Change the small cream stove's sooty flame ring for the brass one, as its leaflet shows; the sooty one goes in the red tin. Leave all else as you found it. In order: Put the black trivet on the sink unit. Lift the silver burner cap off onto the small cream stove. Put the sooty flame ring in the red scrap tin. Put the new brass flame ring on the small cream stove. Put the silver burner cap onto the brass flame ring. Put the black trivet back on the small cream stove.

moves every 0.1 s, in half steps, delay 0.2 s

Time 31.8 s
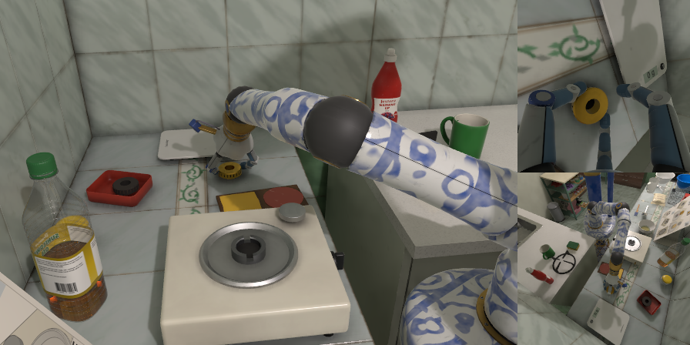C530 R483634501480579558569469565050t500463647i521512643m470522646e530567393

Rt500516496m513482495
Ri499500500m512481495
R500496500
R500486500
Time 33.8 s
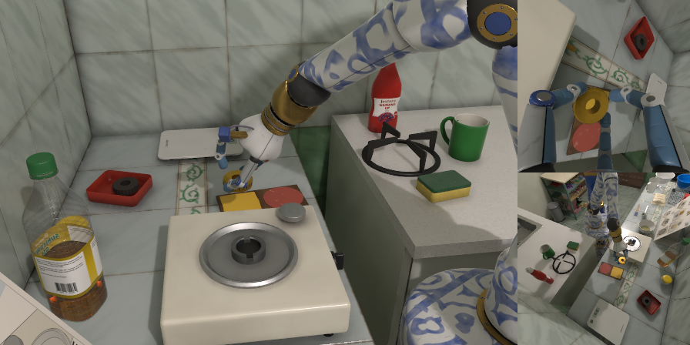C530 R489611444442578523495469595045t500463647i515509641m469521647e572522376

R511468419500462500500m512479494
R509470417500462500500
R511472416499462499500
R511474416499460499500
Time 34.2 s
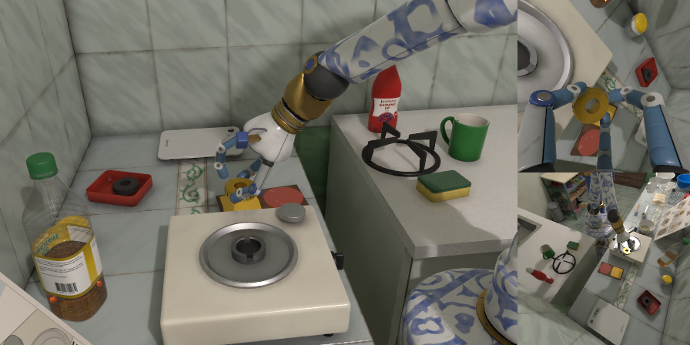C530 R491605426438578507469468590046t500463647i515509641m468521647e586517377

R509478417499460499500
R509490420497462500500
R508502424497466500500
R505514446499476499500
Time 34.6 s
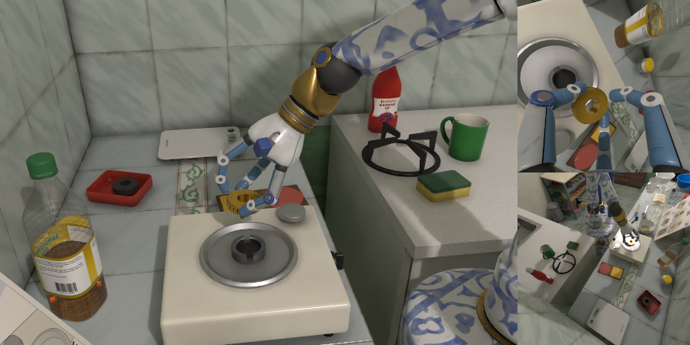C530 R493601407439579489445468577046t500463647i515509641m467520647e595516380

R504524469499486499500
R502520486500492500500
R501508496
hold
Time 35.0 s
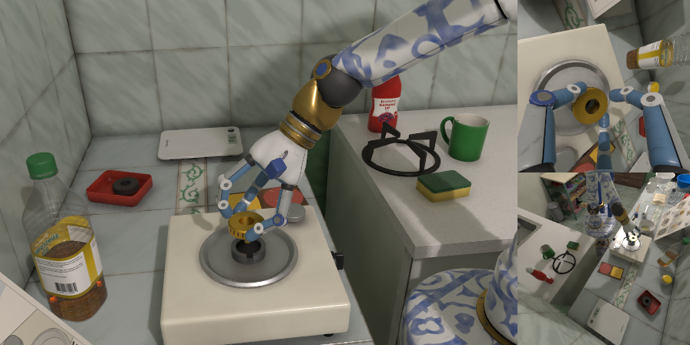C530 R493605399441579481436469570046t500463647i515509641m467520647e594516379

hold
hold
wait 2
R501510501500502497500
R504522501502502494500
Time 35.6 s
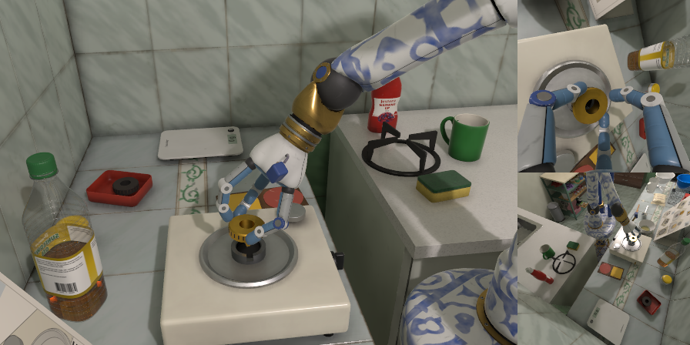C530 R493605399441579481435469569046t500463647i515509641m467520647e593516379

R504522501501502496500
R501516501
R501512501
R500510500
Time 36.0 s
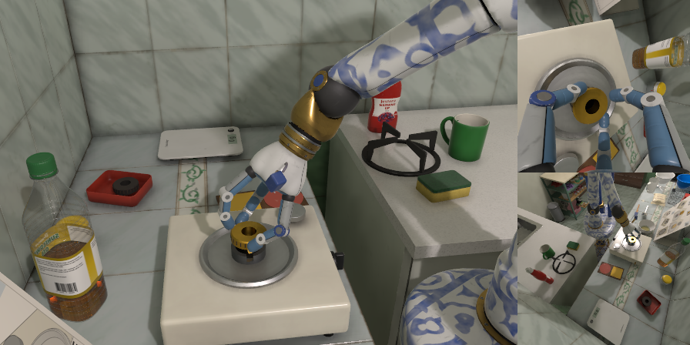C530 R494610399443580482435470570046t500463647i515509641m467520647e590516377

R500510500501500499500
R500510500
hold
hold
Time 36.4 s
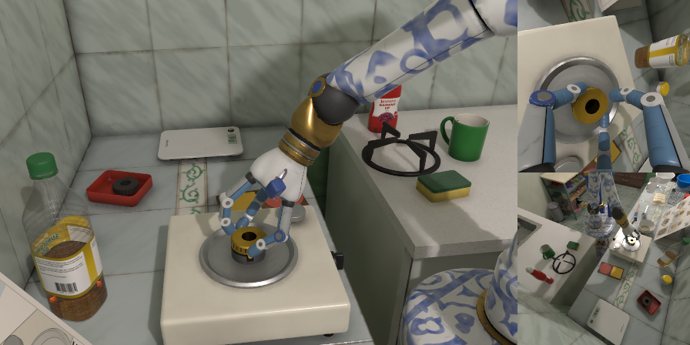C530 R494612399444581482435470570046t500463647i515509641m467520647e588517376

hold
R501502501
R501504501
R500504500
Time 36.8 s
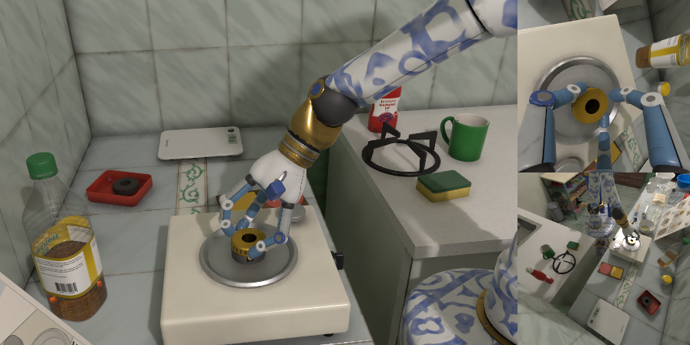C530 R494612399444581482435470570046t500463647i515509641m467520647e588517376

hold
hold
R500500500
hold
hold
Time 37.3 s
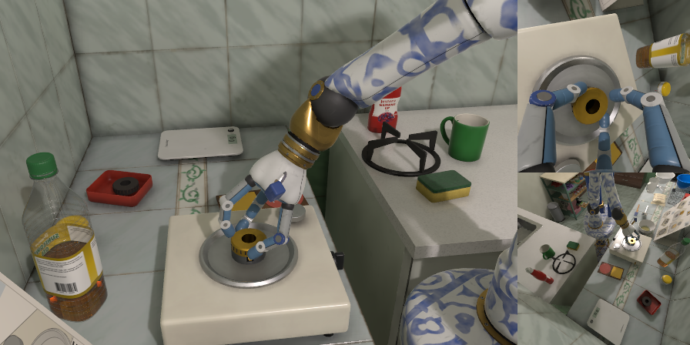C530 R494613399444581482435470570046t500463647i515509641m467520647e587517376

hold
R500498500
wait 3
R500500500t500511497m511487496
R500502500t500503499m503496499
R503502500t500499500m499500500
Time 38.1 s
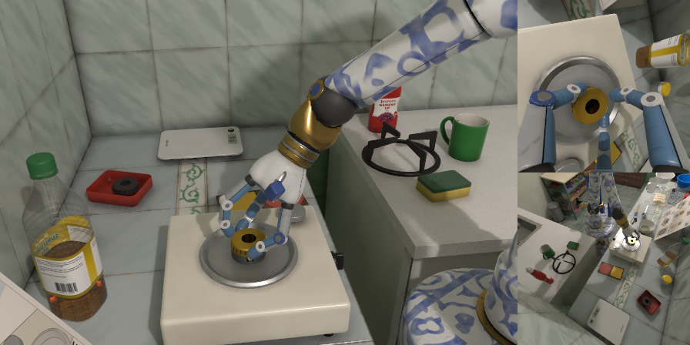C530 R494613399444581482435470570046t500463647i515509641m467520647e587517376

Rt500499500i501501500m499500500
Rt500498500i502501500m498500500
Rt500497500i503502500m497500500
Rt500494500i510505502m494501500
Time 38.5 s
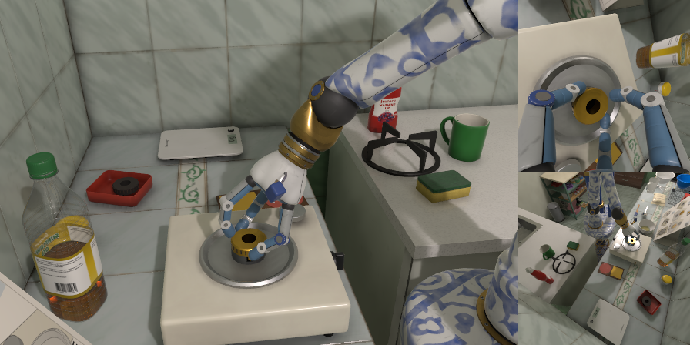C530 R494613399444581482435470570050t500461647i516510641m465523647e588517376

R500500500t500489499i521512504m489504499
Rt500492499i521512504m490503499
Rt500496500i516509503m496501499
Ri509505502m501499500
hold
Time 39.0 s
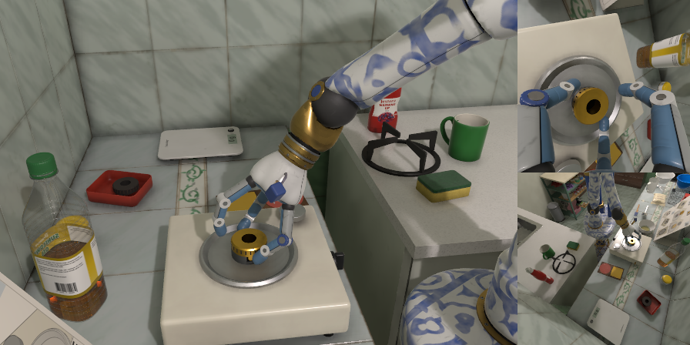C530 R494613399444581482435470570078t500451646i535520645m456526647e587517376

hold
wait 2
Rm501500500
R500496500
R500480500
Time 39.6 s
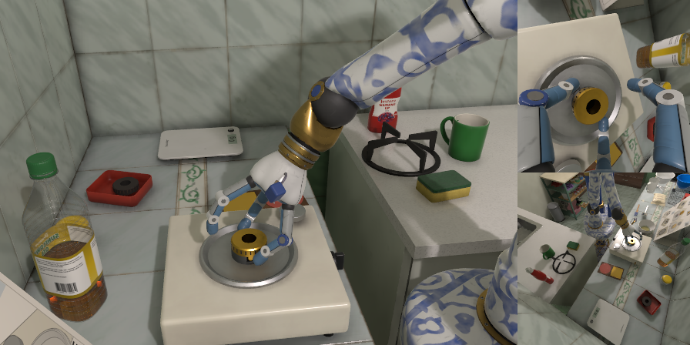C530 R494613399444581482435470570080t500452647i541524647m458524647e587517376

R503464503t500503500i497498500m503498500
R512464513501506490500t500505500i496497500m504497500
R521474527502510480500t500505500m504497500
R529486539504514471500t500505500i495497500m504497500
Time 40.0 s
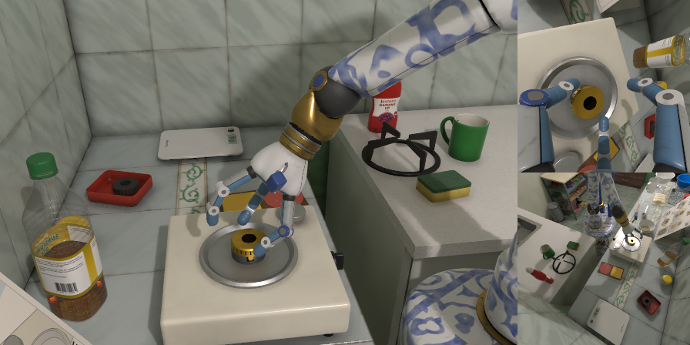C530 R495607400445582483436472571076t500454647i539522647m460523647e592516378

R537492546505516467500t500505500m505498500
R538496547506518466500t500502499i497499499m503499499
R538498547506518466500t500507498i491495498m509495498e468506482
R538500547505518464500t500502500i497499500m502498500e456510477
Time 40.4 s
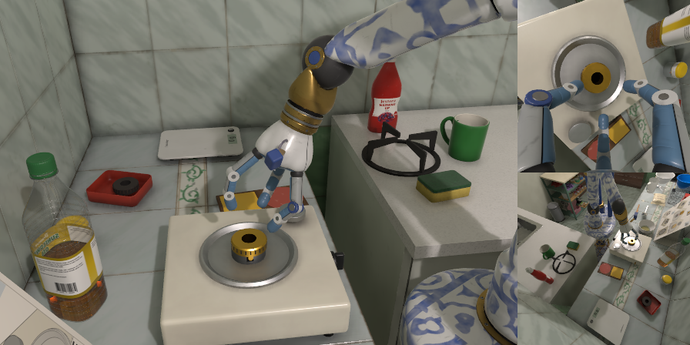C530 R503605409463593491439483578065t500460647i535520647m465521647e591516376

R538504547505518464500t500507499i492496498m507496498e446516473
R537508546506516466500t500498501i504502501m497501501
R532512542507514468500
R525520533503512476500
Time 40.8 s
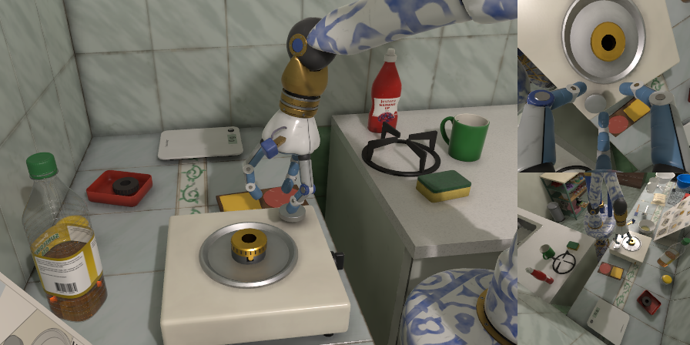C530 R512606420487599498447495585053t500465646i528517645m470517645e581519372

R517522520502508486500
R509514511501504493500
R504506504
R500502500501500499500
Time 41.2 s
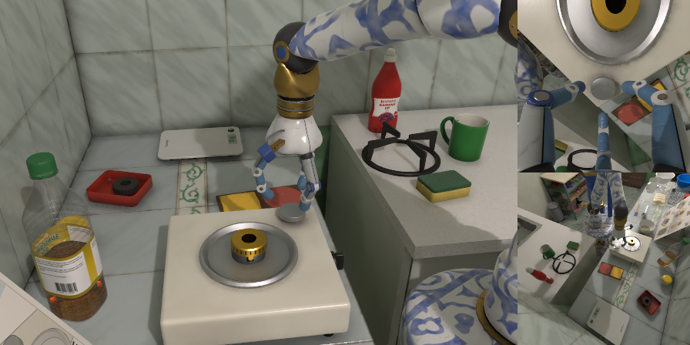C530 R517610424499600500452500588062t500461647i534519647m466519647e572522370

hold
R500500500
hold
hold
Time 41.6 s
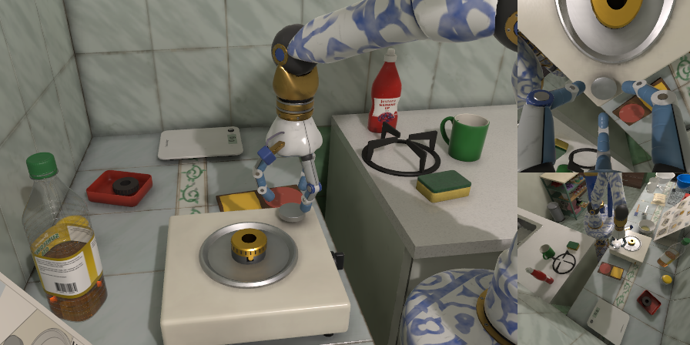C530 R517610425500600500452500588062t500461647i534519647m466519647e572523370

R500502500
R503512500
R504524498
R503528500
R501524499t500503500i497499500m503499500
R500518500t500508500i493496500m507496500
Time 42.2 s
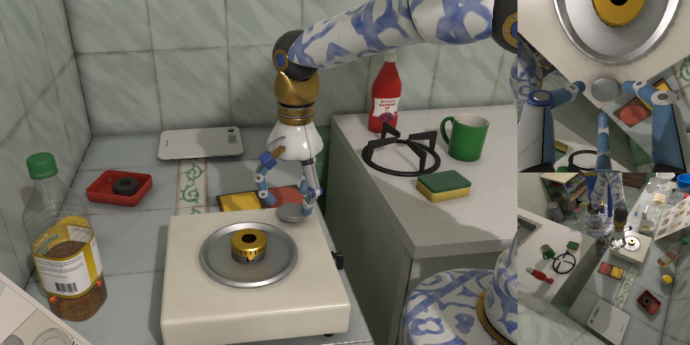C530 R517614424500600500452500588062t500461647i534519647m466519647e570523369

R500514500t500512500i489494500m511494500
Rt500509500i493496500m507496500
Rt500504499i495497498m505497498
Rt500507497i490494496m510494496
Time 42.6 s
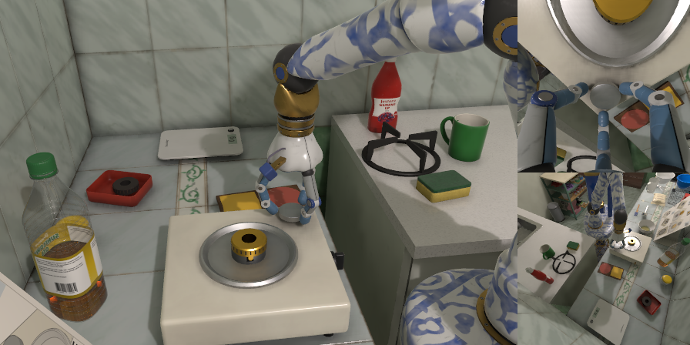C530 R517617424500600500452500588045t500470647i527515647m473515647e569524369

Rt500512495i483490493m516491493
hold
hold
R500486500
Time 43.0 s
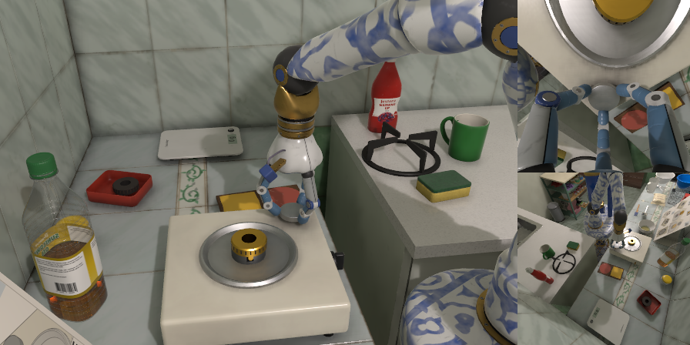C530 R517617424500600500452500588042t500472646i525514646m475514646e569524369

R498472496
R488460481e517490499
R471454463e514494494
R455460442e503502481
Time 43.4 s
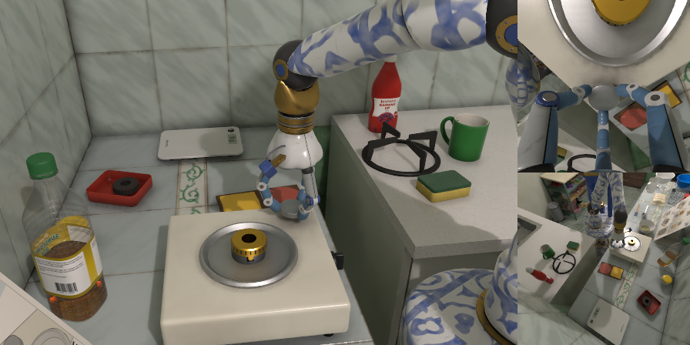C530 R516612423499600500452499588042t500472646i525514646m475514646e571523369

R445470427e491508474
R442480421e483512471
R445488427e478516470
R458504444e479516479
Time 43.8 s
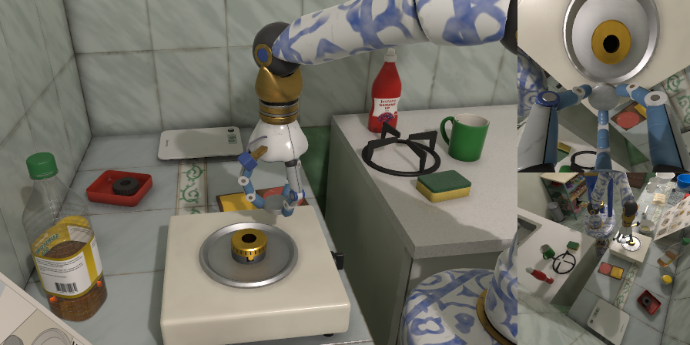C530 R506606410500600501452499588041t500472646i525514646m475514646e571524364

R475516467
R489514488
R497506495
hold
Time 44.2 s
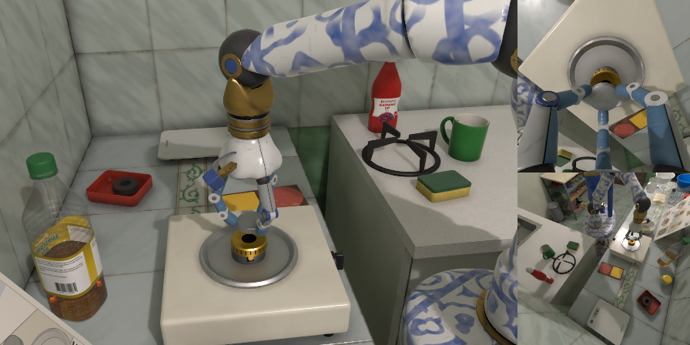C530 R498607400500600501452499588041t500472646i525514646m475514646e567527360

R500500500
hold
hold
hold
R499508501
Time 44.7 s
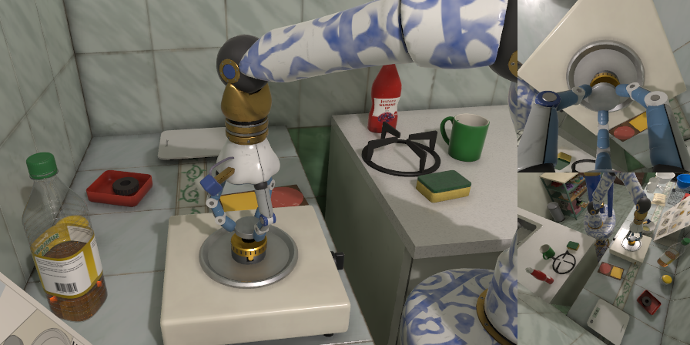C530 R498607400499600500452499588041t500472646i525514646m475514646e567527360

R499516501
R499516501
R501512501
R501510501
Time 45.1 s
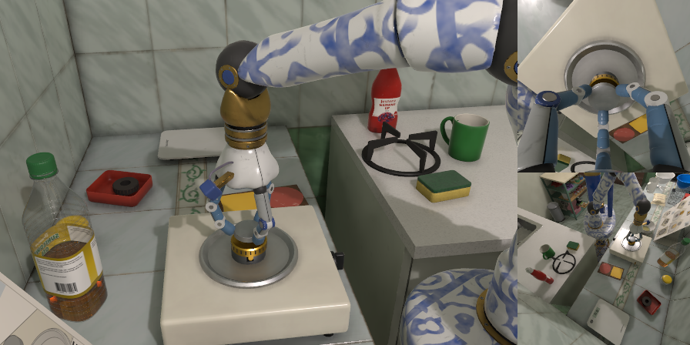C530 R498610400500600500452499588041t500472646i525514646m475514646e566528359

R500510500
R500506500
R500502500
hold
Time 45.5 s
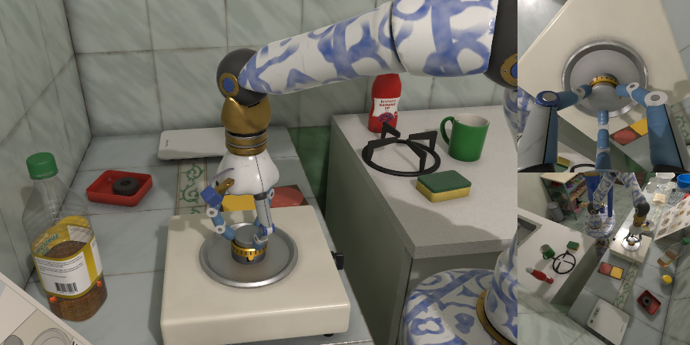C530 R498612400499600500452499588042t500472646i525514646m475514646e565528359

hold
Rt500506498i492495497m508496497
Rt500501500i499500500m501500500
R500500500t500499500i501500500m499500500
Rt500498500i501501500m499501500
Rt500498500i502501500m498501500
Rt500497500i502501500m498501500
Rt500493500i507504500m494504500
Rt500493500
hold
